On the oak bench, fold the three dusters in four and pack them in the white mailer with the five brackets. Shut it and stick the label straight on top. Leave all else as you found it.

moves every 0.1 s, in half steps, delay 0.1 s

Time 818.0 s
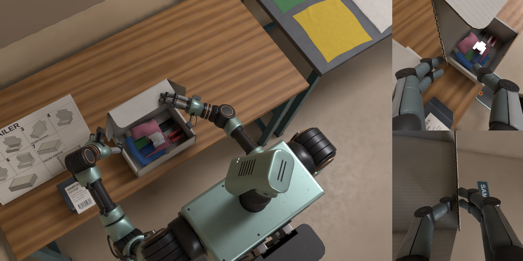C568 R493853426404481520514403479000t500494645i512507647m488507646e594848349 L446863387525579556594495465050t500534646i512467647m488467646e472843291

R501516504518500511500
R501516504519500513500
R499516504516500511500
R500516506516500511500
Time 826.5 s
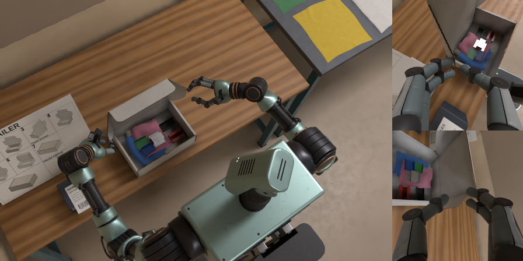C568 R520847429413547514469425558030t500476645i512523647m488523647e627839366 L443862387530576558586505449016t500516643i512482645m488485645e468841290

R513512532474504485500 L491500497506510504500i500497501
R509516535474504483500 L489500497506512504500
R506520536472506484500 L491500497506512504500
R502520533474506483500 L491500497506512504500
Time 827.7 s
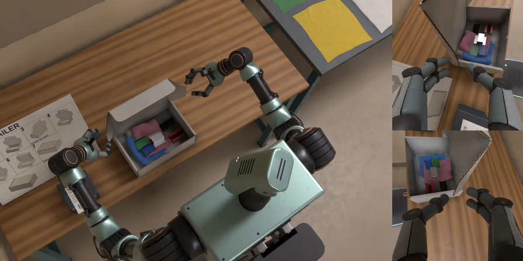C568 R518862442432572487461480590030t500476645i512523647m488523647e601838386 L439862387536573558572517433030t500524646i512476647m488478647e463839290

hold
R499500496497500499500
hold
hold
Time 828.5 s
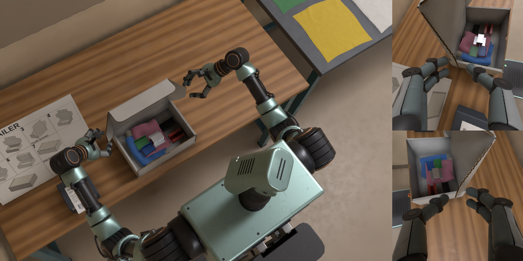C568 R517862441433573485461483591030t500476645i512523647m488523647e600838386 L440862388536573558572517433030t500524646i512476647m488478647e464839291

R498498488 L514500498500504500500
R498500486500496500500 L514498498500504500500
R497500484501494502500 L515498499500506500500
R495498485501494502500 L516498499500506500500i500501500
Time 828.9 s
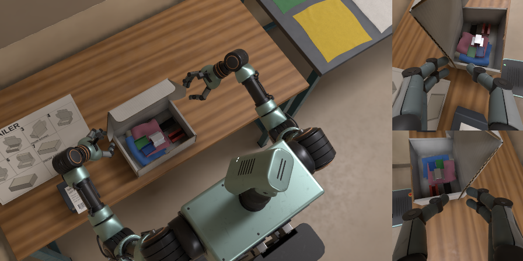C568 R517863438434573484459482589030t500476645i512523647m488523647e599839384 L443863387538573556570518430030t500524646i512476647m488478647e465840291

R495498485500494500500 L516498499502506499500
R496498487500494500500 L516498499502506499500
R493498485500492500500 L515498501500508500500
R491498486500492500500 L514498504500508500500i500501499
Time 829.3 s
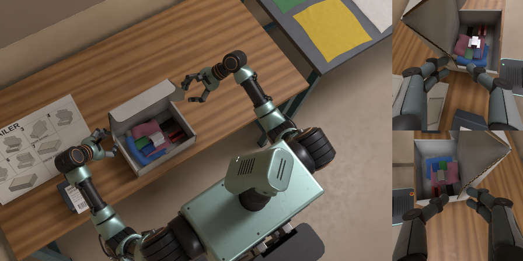C568 R516863436434573481455482588030t500476645i512523647m488523647e598839383 L446863387540573555567518428030t500524646i512476647m488478647e466840291

R492498488500492500500 L514498504500508500500
R492498488500492500500 L514498504500508500500i500501499
R492498488500492500500 L514498504500508500500
R490496489500492500500 L515498506500508500500
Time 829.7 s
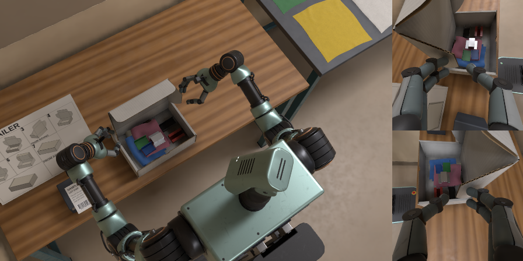C568 R514863434436573477450482585030t500476645i512523647m488523647e595840383 L449863389543573553563518424030t500524646i512477646m488478647e467840294

R490496489500492500500 L515498506500508500500
R490498489500492500500 L515498506500508500500i500502500
R491498490500494500500 L512498504500506500500
R491498492500494500500 L510496505500506500500
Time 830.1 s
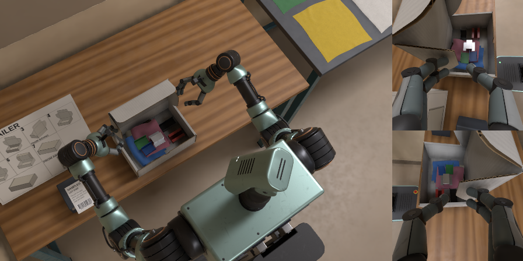C568 R511863432437573474446483582030t500476645i512523647m488523647e592839383 L451863390546573550558517421030t500524646i512477646m488478647e469840297

R494498494 L508498504
R496498495 L505498503i500501501
L504498499501502502500i500500501
hold
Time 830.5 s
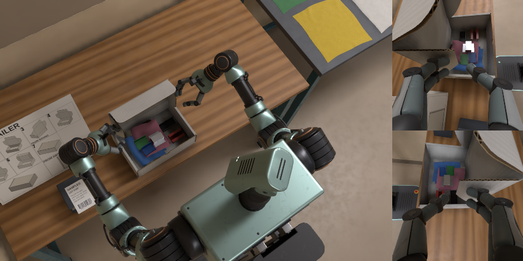C568 R510863431438573473444483581030t500476645i512523647m488523647e590839383 L452863391547573549556518419029t500524646i512478647m488478647e469840299

Li500499500
Li500499500
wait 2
R501498496 L504500499
R502500493 L505500496
R503502489503498501500 L508504493i500499500
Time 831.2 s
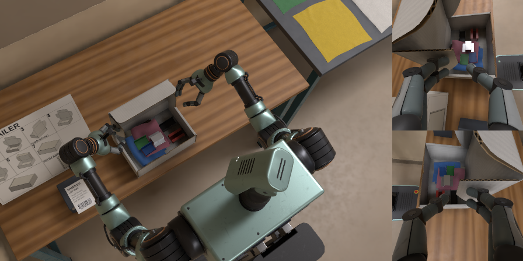C568 R510863431438573473444483581030t500476645i512523647m488523647e590840383 L453863391547573549556518419029t500524646i512478647m488478647e470840299

R504506486 L511506490499500498500
R507508483500498500500 L513506487i500498501
R508508480 L513508487
R509508482 L514510485
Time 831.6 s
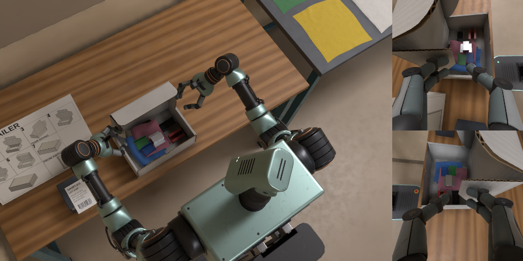C568 R511864428438573472443482580030t500476645i512523647m488523647e591840381 L455864389548573549556517419030t500524646i512477647m488478647e471841297

R510510484 L514510485
R511510484 L511508484
R511510484 L511510484
R511512484 L511510484i500501499
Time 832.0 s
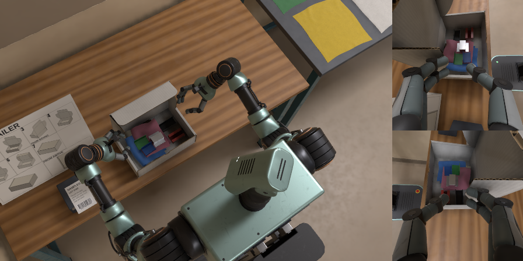C568 R513866425438573472443482580030t500476645i512523647m488523647e593842378 L457867386548573549556517419030t500524646i512476647m488478647e473842294

R510510486 L510512486
R510512486 L510512486
R510512486 L510512486
R510512486 L510512484
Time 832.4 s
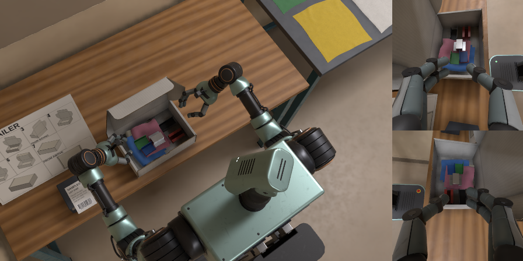C568 R515869422438573472443482580030t500476645i512523647m488523647e596843374 L459870383548573549556517419030t500524646i512477646m488478647e475844290

R512514486 L510514484
R510514486 L508514487
R508514487 L509514489
R507512489 L507512489
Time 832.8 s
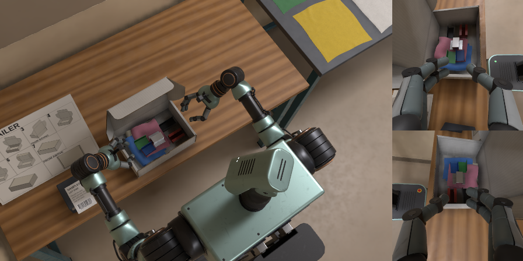C568 R517872420438573472443482580030t500476645i512523647m488523647e598844372 L461872381548573549556517419030t500524646i512477646m488478647e477845288

R508510491 L507510489
R506508492 L506508492
R504504494 L504504494
hold
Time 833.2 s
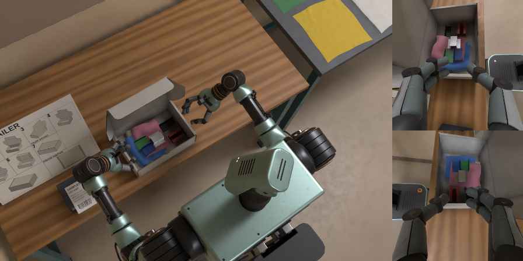C568 R518875418438573472443482580030t500476645i512523647m488523647e600844370 L462875379548573549556517419030t500524646i512477646m488478647e478845285

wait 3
R501498497
hold
hold
R506496500t500491500i500508500m500508500 L498496494t500508500i500492500m500491500
R511494503i500509500m500509500 L492494490t500509500i500491500
R522488510 L486488482m500492500
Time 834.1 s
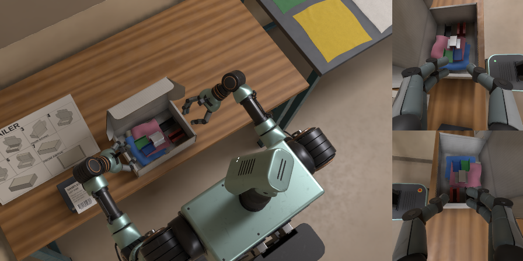C568 R519874418438573472443482580037t500472646i512526647m488526647e601844371 L462875378548573549556517419037t500528646i512474646m488474647e477845284

R530484513 L479484475
R533480518 L472480473500498500500
R534476520500502500500 L467476475
R530472528500504500500 L462474481500498500500
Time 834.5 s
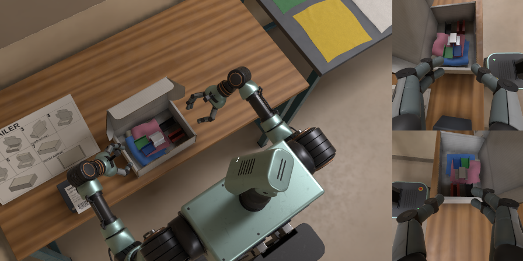C568 R525871422438573472443482580048t500467645i512532647m488532647e608842375 L456871374547573549557517420048t500533646i512468646m488468647e470843279

R526472536500504500500 L456472489501496502500
R517472545500506500500 L453472499500494500500
R509472547500506500500 L452470507502494499500
R497474543500506500500 L459474516500494500500
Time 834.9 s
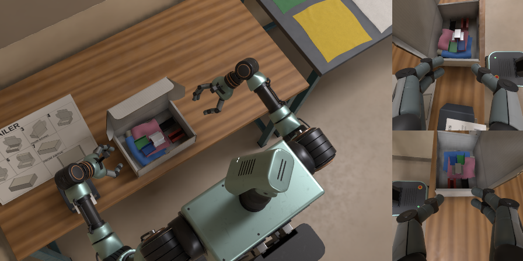C568 R529866429437573474446482582048t500467645i512532647m488532647e612839381 L448867372546573550559517421048t500533646i512468646m488468647e464840278

R488478540500506500500 L465476522500494500500
R481480538 L471478528500494500500
R477478539500504500500 L469478533
R475480540500506500500 L468480538501496502500
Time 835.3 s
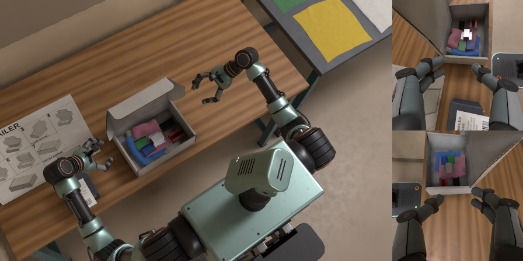C568 R527862438436573476449483584048t500467645i512532647m488532647e608836387 L440862377544573552562517424048t500533646i512468646m488468647e459837283

R473482540500506500500 L469482540500494500500
R471486541502506499500 L473486540500494500500
R469488540502506499500 L474488542501494502500
R465490535 L479490545501494502500
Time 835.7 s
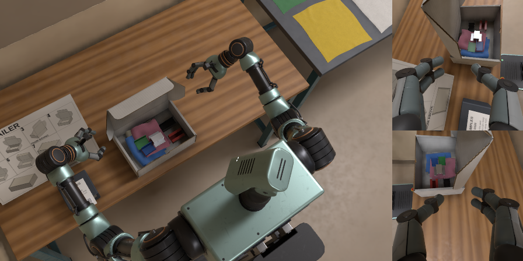C568 R521859447435573479452483586048t500467645i512532647m488532647e599834393 L434859386542573553565517426048t500533646i512468646m488468647e456835293

R464490531500504500500 L483490545
R463494521500504500500 L493494542500496500500
R468498511 L500498534
R475498502 L507498523
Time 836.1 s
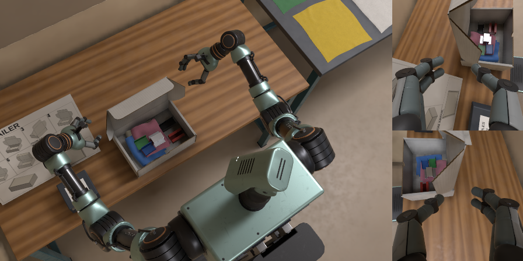C568 R513857454435573480454483587048t500467645i512532647m488532647e590830397 L430857396541573555567517428048t500533646i512468646m488468647e455831303

R484496497 L507496515
hold
R499498498
hold
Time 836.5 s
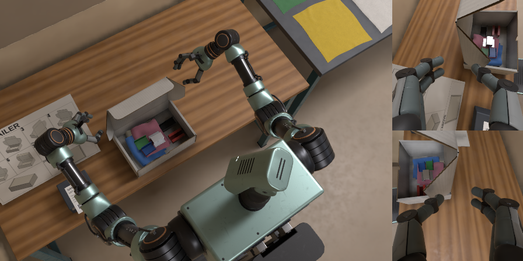C568 R509857454435573481455483588048t500467645i512532647m488532647e586830397 L431857400540573555567517428048t500533646i512468646m488468647e457831307

hold
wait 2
R501496496 L504498499
R500496494 L506498498
R497498490 L510498499
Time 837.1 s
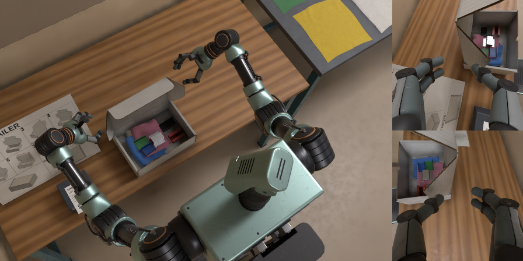C568 R509857454435573481455483588048t500467645i512532647m488532647e586830397 L431857400540573555567517428048t500533646i512468646m488468647e457831306

R496498487501500502500 L515498499502502499500
R492496484 L518498503
R492496482501498502500 L518498505501504502500
R491498484500494500500 L518498505500506500500
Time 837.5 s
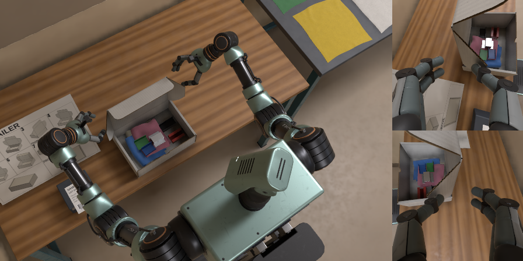C568 R507857451434573481455482587048t500467645i512532647m488532647e586831395 L434857400541573555566518427048t500533646i512468646m488468647e459832307

R491498486500490500500 L518496505500510500500
R489498487500488500500 L518498505500510500500
R487498485500488500500 L517498507500512500500
R489498487500488500500 L517498507500512500500
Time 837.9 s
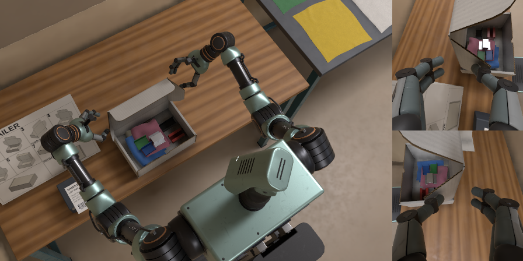C568 R505857449436573476449482584048t500467645i512532647m488532647e583831396 L437857401544573552562518423048t500533646i512468646m488468647e459832309

R490496489500490500500t500499500 L515496506500512500500
R491498490500490500500 L513498506500510500500t500501500
R488498489500488500500 L513498506500512500500
R489498491500488500500 L513498506500512500500
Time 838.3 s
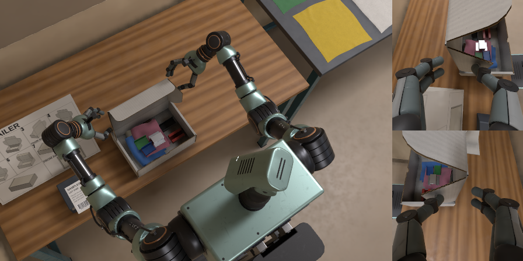C568 R503857447438573471442482580048t500467645i512532647m488532647e580829396 L440857403548573548555518418048t500533646i512468646m488468647e460830312

R489496491500490500500 L513498506500512500500
R491498490500490500500 L513498506500510500500
R490498489501488502500 L513498506500510500500
R488498489500488500500 L513496508500512500500
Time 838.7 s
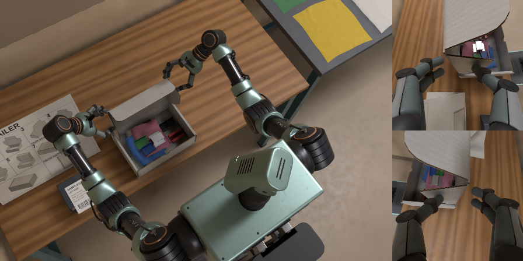C568 R500857445441573465435482574049t500466645i512532647m488532647e576827398 L443857405553573543547517413048t500533646i512468646m488468647e460828317

R488498489500490500500 L513496508500512500500
R489498491500490500500t500501500 L513498506500510500500
R491498490500492500500 L513498506502508499500
R493498492500494500500 L509498503502506499500t500499500
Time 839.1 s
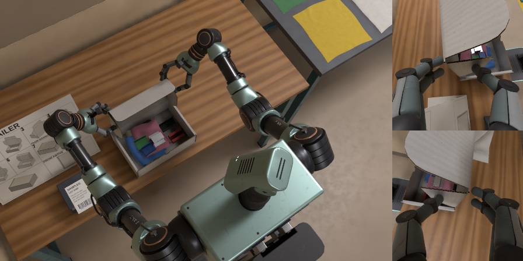C568 R498857444444573461430482569049t500466645i512532647m488532647e573825398 L445857406556573539540517410049t500534646i512468646m488468647e460826320

R496498495 L507498502
hold
hold
Rt500501501
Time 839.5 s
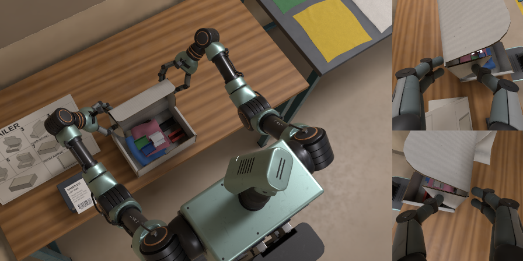C568 R497857443444573460428483568049t500466645i512532647m488532647e571824399 L445857407557573538538518409048t500533646i512468646m488468647e460825321

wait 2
Rt500501500
R501498496
R503498495503500501500 L503498497
R504500492 L506500494501500502500
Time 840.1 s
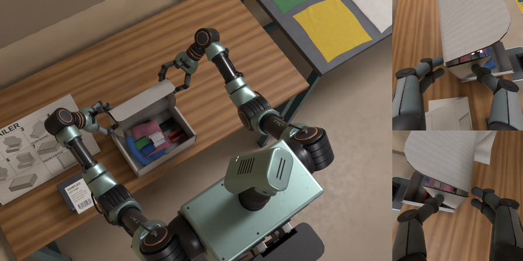C568 R497857443444573460428482568048t500467646i512532647m488532647e571824399 L445857407557573538539518409048t500533646i512468646m488468647e460825321

R506502487503498503500t500500499 L509500489503500503500
R510502484504498505500 L512502486505500503500
R511504482506500506500 L513504483507500502500
R513506481507500508500 L515506480509500503500
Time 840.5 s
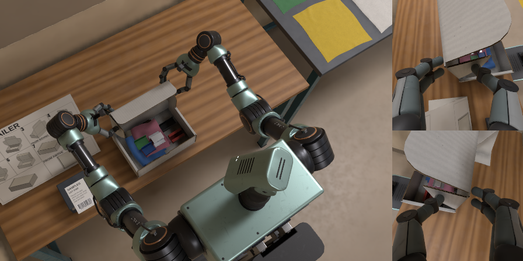C568 R499858441443573462428479566048t500467645i512532647m488532647e573827397 L447858405555573540538521410048t500533645i512468646m488468647e462827319

R512510479507500508500 L515508480510500505500
R513510481507500508500 L515510480510498505500
R513510481507500508500 L513510481512500504500
R513510481508500510500 L513512481512500504500
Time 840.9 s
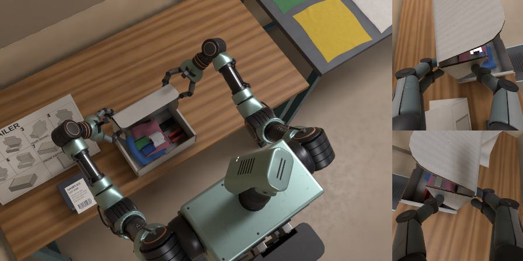C568 R501860438439571465429471565048t500467645i512532647m488532647e578832392 L450860401553572545537528412048t500533645i512467646m488468647e465833313

R513510481508502510500t500500501 L513510483510500505500
R513510481507502508500 L513512481509500503500
R513510481507500508500 L513512483511500503500
R511510482509500508500t500499500 L513512483512500504500
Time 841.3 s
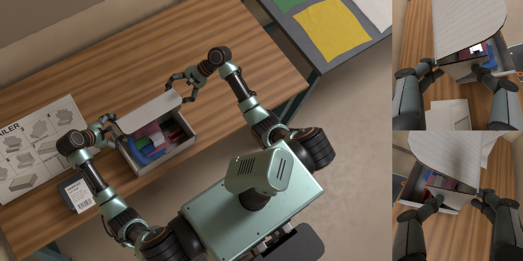C568 R504862434435569470432463563048t500467646i512532647m488532647e584837387 L452862398551569551536536414049t500533645i512467646m488468647e468837306

R511512482509500508500 L513510483510500505500i500502501
R511512484508498510500 L513510483510500505500
R511512484508498510500 L513512483510502505500i500503500
R511512484507498508500 L511512484512502504500i500504500
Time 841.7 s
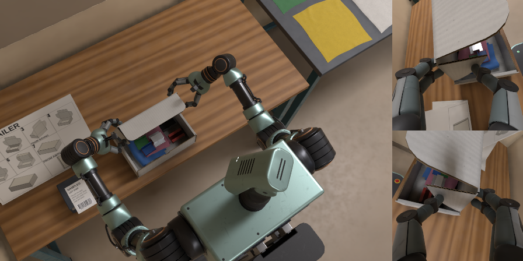C568 R506865431430567473434455560049t500466646i512533647m488532647e589840382 L454865395549567556535544417049t500533645i512466647m488468647e471840299

R510510486507500508500 L510512486509502503500i500504499
R508508487506500506500 L509510489507500502500t500501500i500504499
R505506490504500505500 L508508491507500502500i500505499
R504504492t500501500
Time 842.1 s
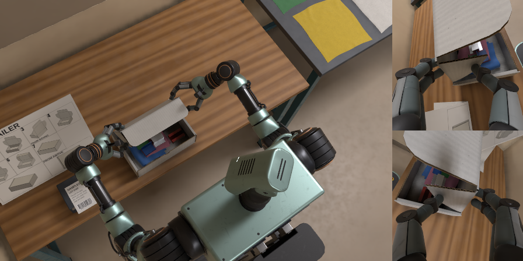C568 R507867429428565476436449558049t500466646i512532647m488532647e593842378 L456867393548565560533550420049t500533645i512467647m488468647e473842294

R503500497501500502500 L503502497
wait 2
R499498498
Lt500499500
Li500505499
hold
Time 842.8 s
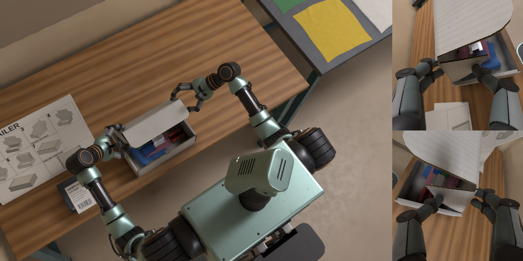C568 R508867428427564476436449557049t500466646i512532647m488532647e594842377 L456867392547564561532551420049t500534645i512467647m488468647e473843292

R501500497501500502500 L503500497
R503502495503500503500t500502500 L504502494503500501500
R505506490504500505500 L507506489505500503500
R508510487504500505500 L508510487508500504500
R512512486506500506500 L511514484509500503500
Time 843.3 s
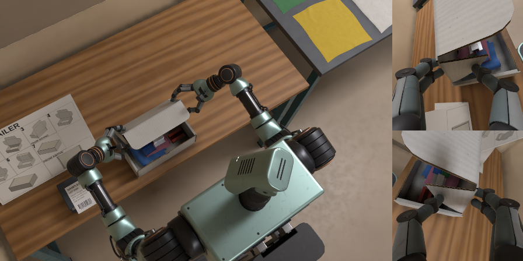C568 R509869427425562477438446556048t500467646i512532647m488532647e597843375 L457869391546563562532554422049t500533645i512468646m488468647e475844290

R511514484507500508500 L511516482512502504500
R511516484508500510500 L511516482512502504500t500499500
R511516484508500510500 L511518484510500505500
R510516484507500508500 L511518484509500503500
